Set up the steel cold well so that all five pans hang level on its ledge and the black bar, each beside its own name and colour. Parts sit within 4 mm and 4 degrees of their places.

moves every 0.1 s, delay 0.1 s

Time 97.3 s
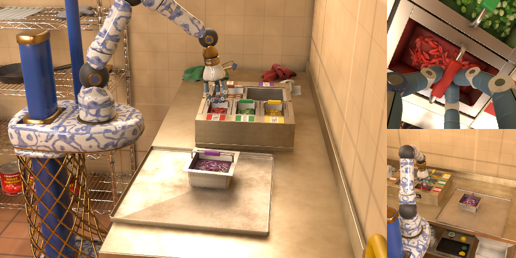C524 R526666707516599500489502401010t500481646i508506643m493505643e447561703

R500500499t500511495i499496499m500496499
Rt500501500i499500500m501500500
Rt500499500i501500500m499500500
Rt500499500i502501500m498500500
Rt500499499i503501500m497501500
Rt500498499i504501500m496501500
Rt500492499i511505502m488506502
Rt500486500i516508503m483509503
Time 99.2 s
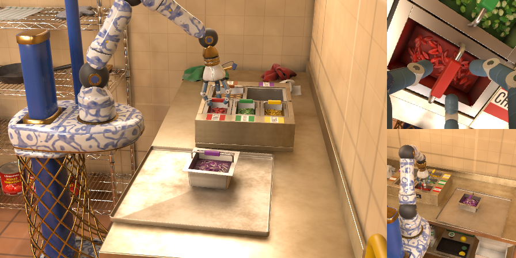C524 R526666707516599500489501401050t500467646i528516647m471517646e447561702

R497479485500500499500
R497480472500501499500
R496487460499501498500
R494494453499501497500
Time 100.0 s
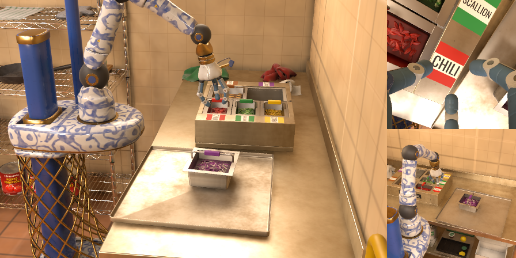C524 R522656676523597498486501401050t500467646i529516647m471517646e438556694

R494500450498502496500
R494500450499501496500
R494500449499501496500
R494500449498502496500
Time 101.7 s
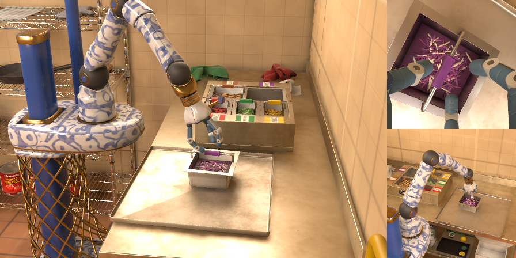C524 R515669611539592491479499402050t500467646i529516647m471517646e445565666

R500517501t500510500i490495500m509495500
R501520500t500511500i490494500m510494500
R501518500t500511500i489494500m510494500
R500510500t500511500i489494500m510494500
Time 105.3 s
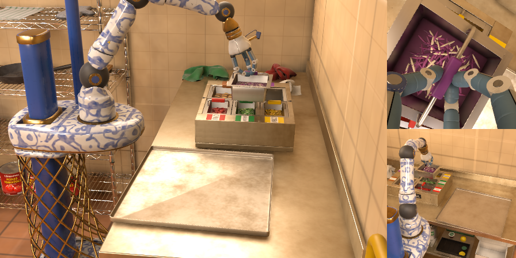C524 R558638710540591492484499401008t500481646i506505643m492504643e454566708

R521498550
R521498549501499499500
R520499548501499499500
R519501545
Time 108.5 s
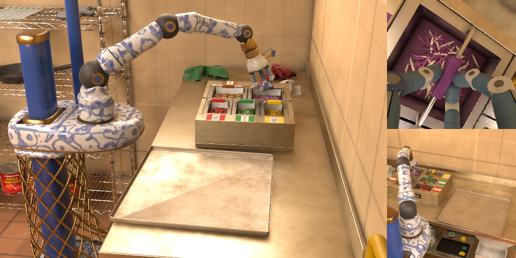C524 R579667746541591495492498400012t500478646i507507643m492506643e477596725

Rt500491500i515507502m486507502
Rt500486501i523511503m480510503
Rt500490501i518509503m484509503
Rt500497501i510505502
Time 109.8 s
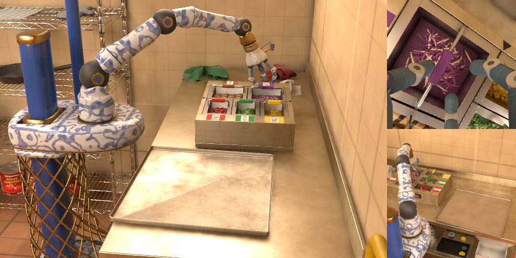C524 R577658743541591496494498400050t500467646i528517646m472516646e474591723

R465491466500490503500
R462496462500488504500
R461499462500488504500
R461500463499489504500
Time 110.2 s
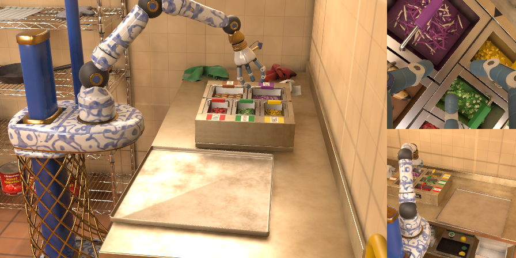C524 R561655729538592502509499400050t500467646i528517646m472516646e463573713

R461500463499488505500
R462500463499488505500
R462500462499488505500
R462500463499488504500
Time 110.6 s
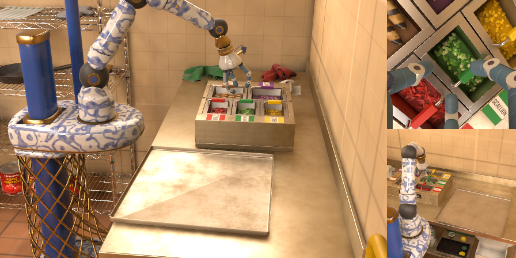C524 R544655713532594507527498404050t500467646i528517646m472516646e451563701

R462500463499488504500
R462500462499489504500
R462501462499489505500
R462502463499488505500
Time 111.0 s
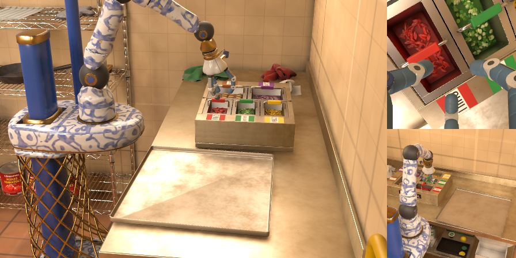C524 R526655697526596511543499410050t500467646i528517646m472516646e439557693

R462504462498488504500
R462506462498488504500
R463508462498488504500
R464510463498488504500
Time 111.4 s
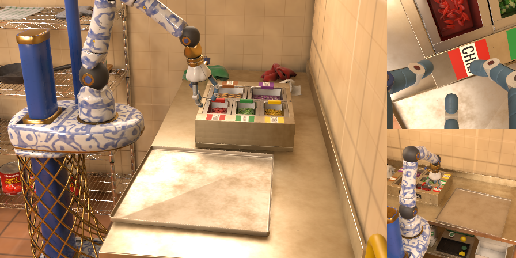C524 R509657680519597513559499420050t500467646i528517646m472516646e430554689

R464511463497488503500
R464513463497488503500
R464515463497489504500
R464517464497489504500
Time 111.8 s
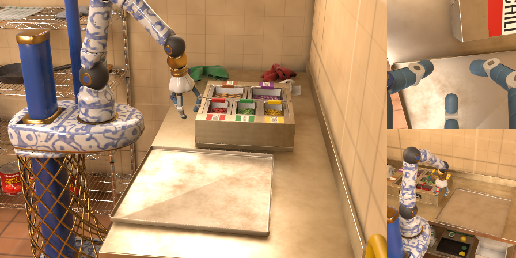C524 R493662664513598513573499432050t500467646i528517646m472516646e426553687

R464518464497488503500
R465518464497488503500
R465518464497489503500
R464518465496489502500
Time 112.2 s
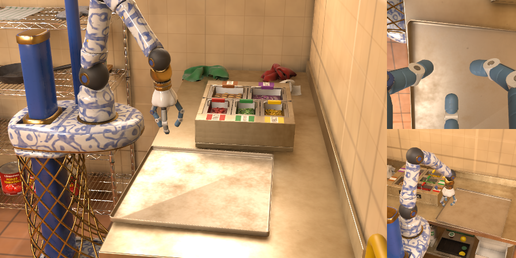C524 R476670648507599511584500446050t500467646i528517646m472516646e426554683

R464518465496488502500
R464517465496488503500
R464518464496488503500e501505478
R464518464496489502500
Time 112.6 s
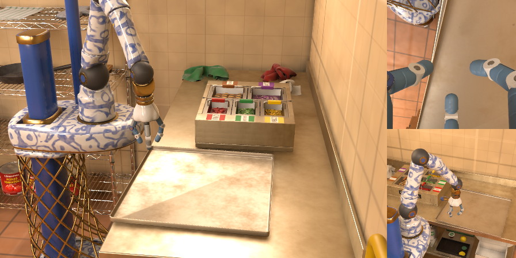C524 R460678633502600507593501463050t500467646i528517646m472516646e427555676

R464518464496489502500
R464518465496488502500
R466516467496489501500
R473513473496491501500
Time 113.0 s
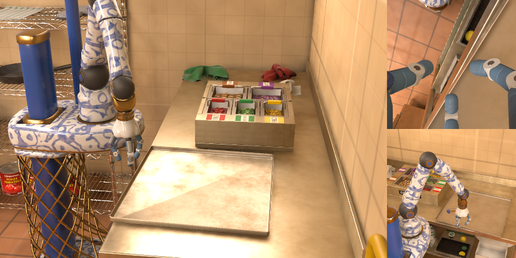C524 R444686618500600503598501480050t500467646i528517646m472516646e427559665

R482509481497494501500
R491504490498497501500
hold
R500500500
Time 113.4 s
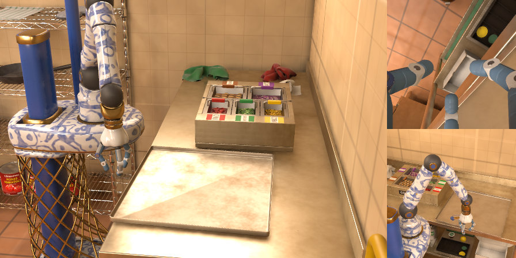C524 R437689611499600500599501488050t500467646i528517646m472516646e425561658

hold
R500501500
R501507501
R502513501
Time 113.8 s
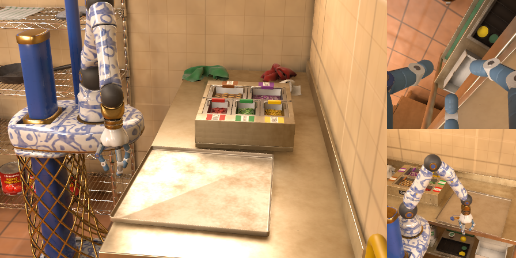C524 R438691611499600499599501488050t500467646i528517646m472516646e426562657

R502517500
R502519500
R506513499
R510506498
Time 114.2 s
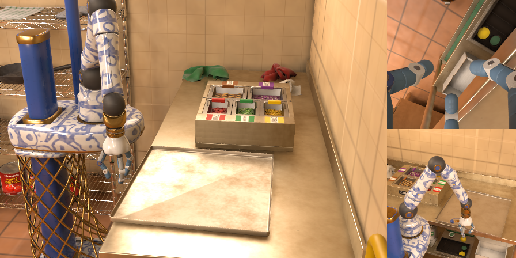C524 R439698611499600500599501487050t500467646i528517646m472516646e428565653

R513502499
R515500499
R519499498
R525500496
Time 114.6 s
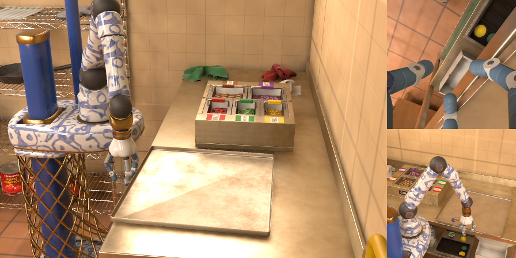C524 R444698610499600499599501487049t500467646i529516646m472514646e431566652

R532501496m500503500
R536500496m499504501
R538500496m499505501
R538500496i501502501m499505501
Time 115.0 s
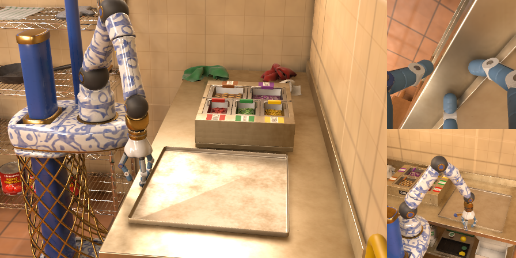C524 R460698608498600499599502487049t500467646i528516646m471514646e440570652

R537501495i501502501
R535500496m500505501
R527500497
R518501498i501502500m500505500
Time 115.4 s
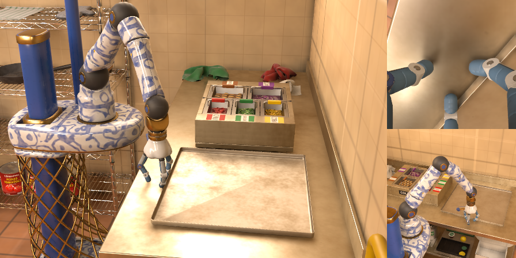C524 R474698607498600499599502487050t500467646i528516647m471516647e446573652

R506501499m500504500
R497501500
hold
Rm499500500
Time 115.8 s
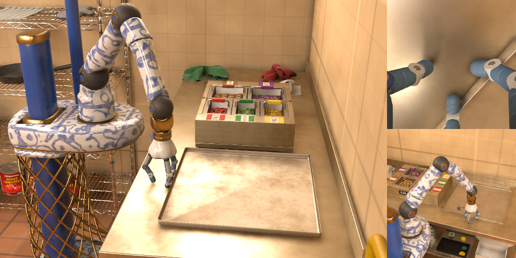C524 R476698606499600499599501487052t500467646i528518646m472520647e447574652

R498500500m500497500
Ri501499501
hold
Ri501498501
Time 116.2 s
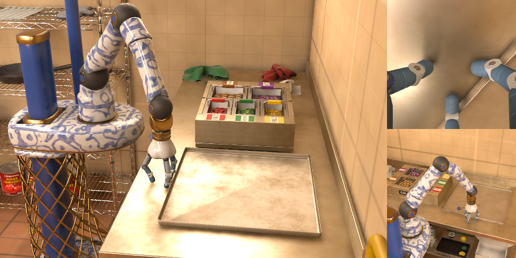C524 R475698606499600499599501487051t500467646i529518647m471518647e447574652

R499496500i501498500
R499487500
R500473500i499499500
R500460501i499500500
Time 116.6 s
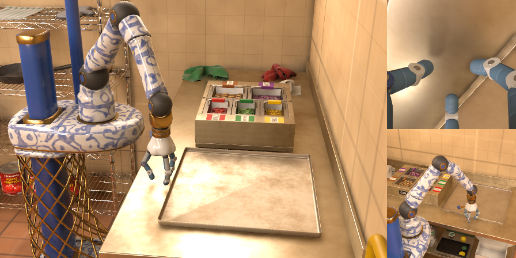C524 R475694606499600499599501487051t500467646i530516647m472517647e446572653

R500453501
R500450500
R500450500501500500500
R500451501
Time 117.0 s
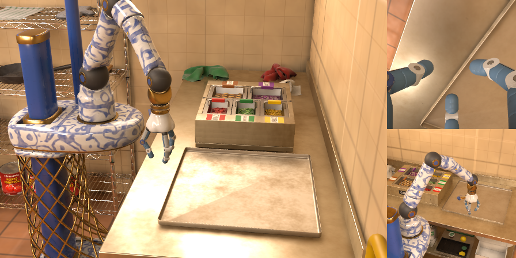C524 R475673606499600499599501487050t500467646i529517647m472517647e439564661

R500458500
R500469500
R500482500
R500493499
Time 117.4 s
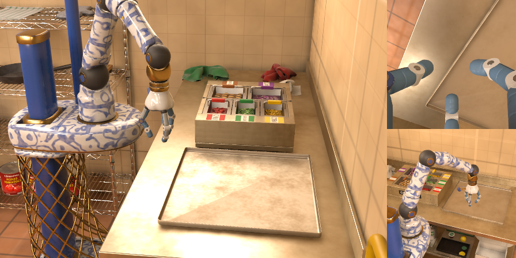C524 R475657606499600499599501487050t500467646i529517647m472517647e434560667

hold
R500500500
hold
hold
